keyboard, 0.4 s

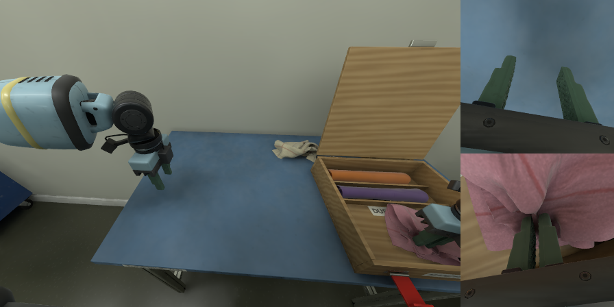R 489 425 140, 1 100 -1, 96 -1 -29, 6. L -195 355 287, 0 100 0, 8 0 100, 46. Base. Head 5 42. Camera 450, 0 67 74, 100 0 0

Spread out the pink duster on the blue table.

R> d1 r3 x6
